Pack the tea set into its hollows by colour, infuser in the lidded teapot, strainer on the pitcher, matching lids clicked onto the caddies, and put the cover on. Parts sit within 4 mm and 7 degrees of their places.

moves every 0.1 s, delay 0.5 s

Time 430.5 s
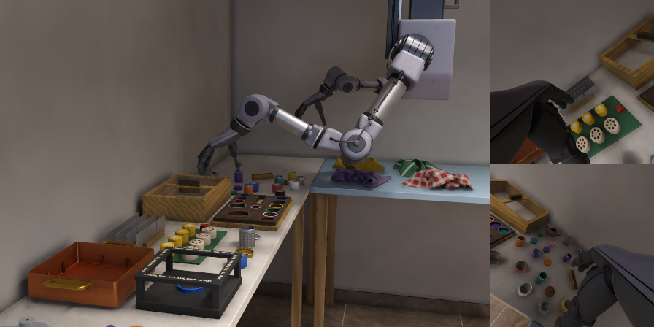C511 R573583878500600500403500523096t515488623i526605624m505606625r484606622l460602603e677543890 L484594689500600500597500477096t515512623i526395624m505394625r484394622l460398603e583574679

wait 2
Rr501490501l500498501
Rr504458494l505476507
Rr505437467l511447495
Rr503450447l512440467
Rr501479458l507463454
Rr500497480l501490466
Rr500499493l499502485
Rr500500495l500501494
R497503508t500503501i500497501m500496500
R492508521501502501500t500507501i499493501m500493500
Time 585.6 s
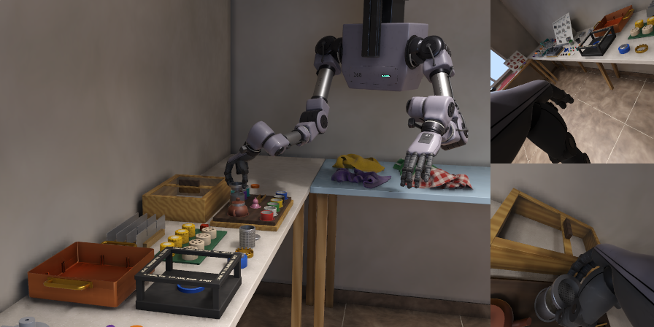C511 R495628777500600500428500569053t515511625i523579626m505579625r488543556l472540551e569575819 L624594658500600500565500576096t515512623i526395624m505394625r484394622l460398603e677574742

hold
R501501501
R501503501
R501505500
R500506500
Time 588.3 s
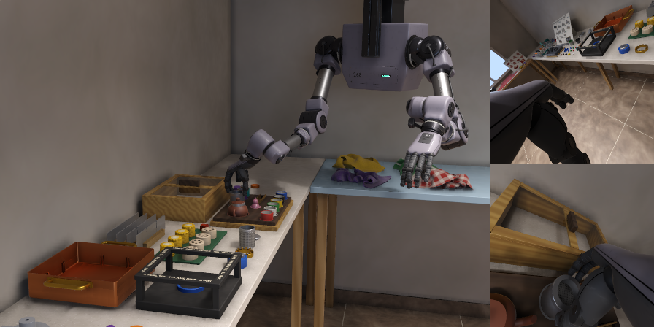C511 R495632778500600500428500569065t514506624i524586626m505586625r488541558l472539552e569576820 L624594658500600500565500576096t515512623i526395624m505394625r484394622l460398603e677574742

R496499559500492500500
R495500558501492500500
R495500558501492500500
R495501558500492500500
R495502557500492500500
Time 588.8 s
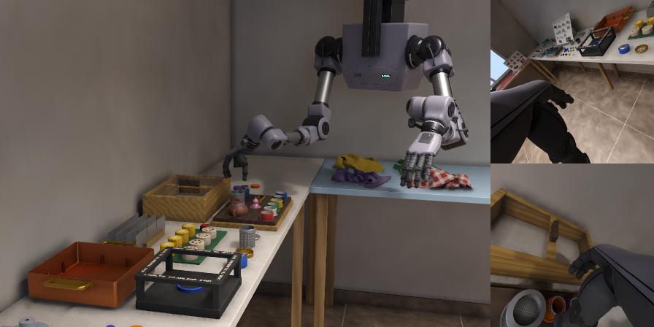C511 R493622797500600500422500562067t515505624i524588626m505588625r489540566l473538559e574587839 L624594658500600500565500576096t515512623i526395624m505394625r484394622l460398603e677574742

R495504558500492500500
R496511552500493500500
R497525540501494500500
R498539526500496500500
R500546511
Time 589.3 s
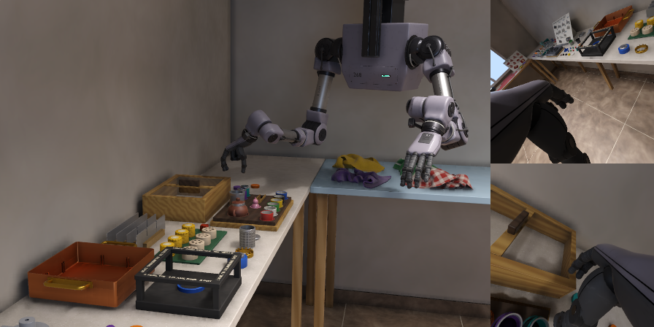C511 R491622827500600499413500550067t515505624i524588626m505588625r489540566l473538560e573592872 L624594658500600500565500576096t515512623i526395624m505394625r484394622l460398603e677574742

R500544503500500500500
R500534499
R500519499
R500508500
hold
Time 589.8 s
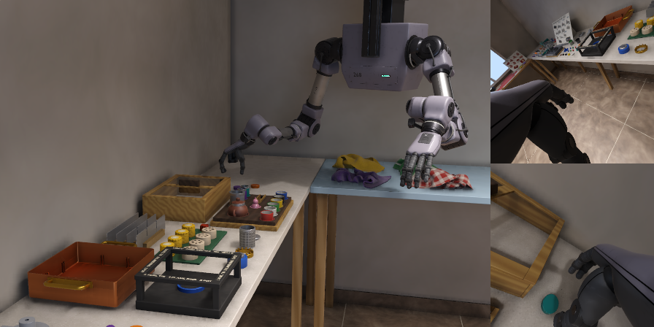C511 R489637848500600500408500540067t515506624i524588626m505588625r489540566l473538560e573588894 L624594658500600500565500576096t515512623i526395624m505394625r484394622l460398603e677574742

hold
R500501499t500501500m500499500
R500503499t500505500i500497500m500495500
R500507499i500496500
R501510500t500505500m500495500
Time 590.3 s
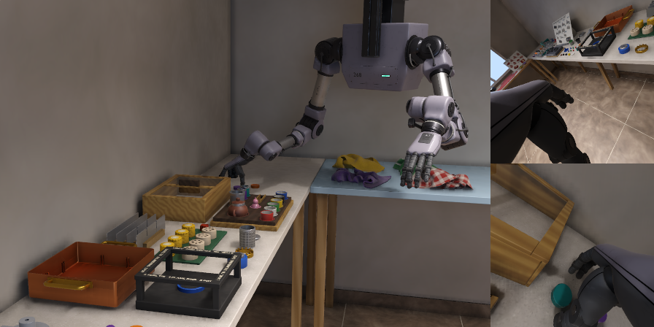C511 R489647848500600500408500540067t515506624i524588626m505588625r489540566l473538560e575589891 L624594658500600500565500576096t515512623i526395624m505394625r484394622l460398603e677574742

R501511500t500505500i500496500m500495500
R500510500i500496500m500495500
Rt500504500i500495500m500495500
Rt500504500i500495500m500495500
Rt500504500i500495500m500495500
Rt500504500i500495500m500495500
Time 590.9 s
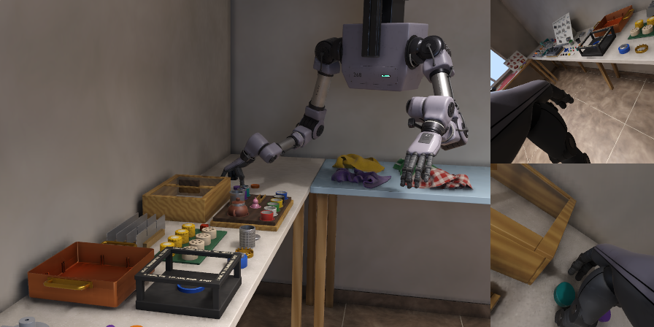C511 R490650848500600500408500540056t515512624i524583626m505581625r489540566l473538560e576589889 L624594658500600500565500576096t515512623i526395624m505394625r484394622l460398603e677574742

Rt500504500i499494500m500495500
Rt500504500i499494500m500495500
Rt500504500i499494500m500495500
Rt500504500i499494500m500495500
Rt500499500i499493500m500501500
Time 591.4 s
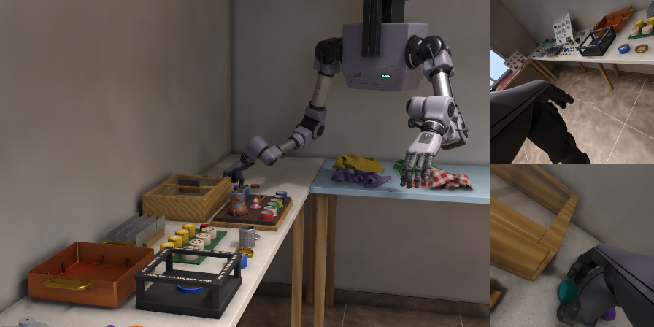C511 R489652848500600500408500540044t515517624i523577626m505574625r489540566l473538560e576590889 L624594658500600500565500576096t515512623i526395624m505394625r484394622l460398603e677574742

Rt500507499i500495499m500497499
Rt502523494i499490497m500490496r500500498l500500498
Rt503537487i499484494m500483493r500500497
R500500500t504539485i499481493m500483492r500500497l500500497
R500495500i498480493m500481492r500500497
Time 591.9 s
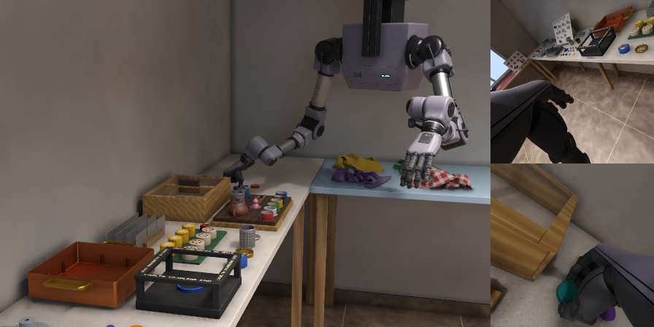C511 R489652848500600500408500540034t515520625i522569626m505569626r489540566l473538560e576590889 L624594658500600500565500576096t515512623i526395624m505394625r484394622l460398603e677574742

R500486500r500500497l500500498
R500473500r500500497l500500498
R499462500r500500497l500500498
R499454500
R500450498r500501497l500501498
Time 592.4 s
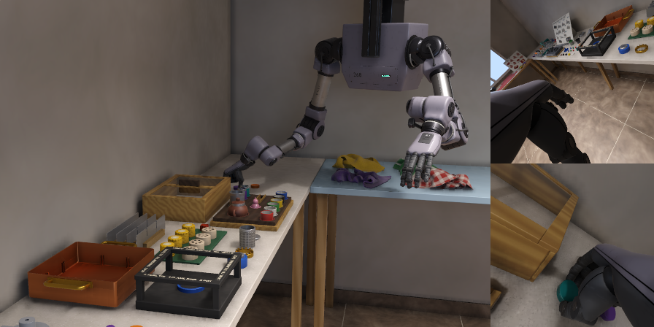C511 R489652848500600500408500540030t514523624i522568625m505568625r489540563l473538557e576590889 L624594658500600500565500576096t515512623i526395624m505394625r484394622l460398603e677574742

R504456489500497500500
R508465478500493500500
R513482463500489499500r500501499l500501498
R516498454500487499500
R518508449500485500500
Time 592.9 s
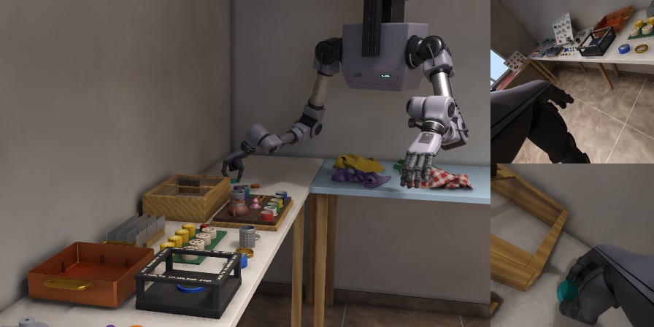C511 R489634848500600500408500540030t514523624i522568625m505568625r489540559l473538554e572587895 L624594658500600500565500576096t515512623i526395624m505394625r484394622l460398603e677574742

R518512451500485500500t505537485r500501499l500501499
R515517457500487500500
R512520465500490500500
R507519479500494500500
R503515492499497500500
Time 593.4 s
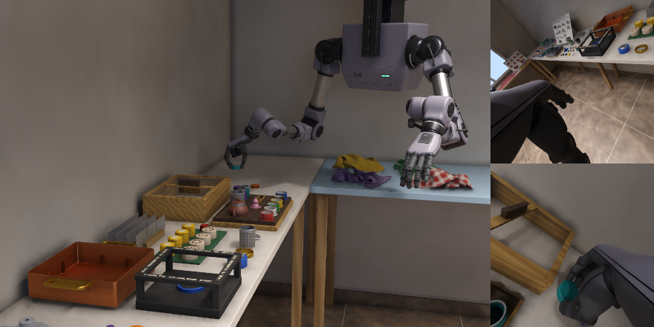C511 R495623832500600500403500525030t514523624i522568625m505568625r488542556l472539551e579592879 L624594658500600500565500576096t515512623i526395624m505394625r484394622l460398603e677574742

R500509499
hold
hold
hold
R500500501500500501500
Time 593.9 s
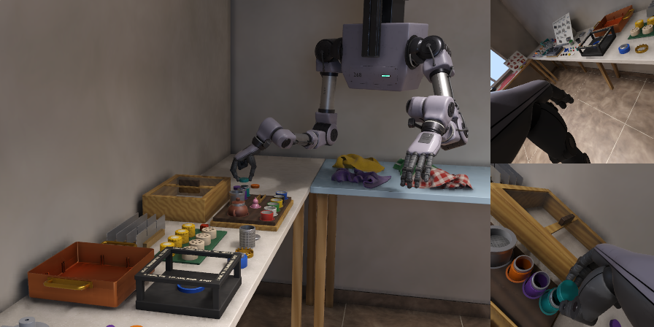C511 R501632814500600501400500507030t515523624i522568625m505568625r488543555l472540551e587593866 L624594658500600500565500576096t515512623i526395624m505394625r484394622l460398603e677574742

R503500501500500504500
R505501500501500507500
R506503500501501508500
R504503499500500508500
R500502500
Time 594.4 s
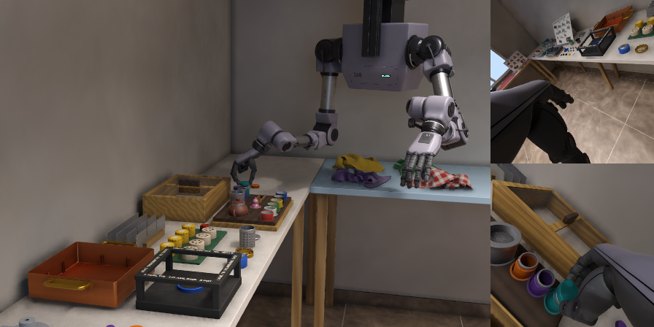C511 R501633814500600500400500506030t515523624i522568625m505568625r488543555l472540551e588593866 L624594658500600500565500576096t515512623i526395624m505394625r484394622l460398603e677574742

R497502501500500501500t506537485
R495501500500500497500
R497502500500500494500
R498502500500500492500
R499503500499500492500
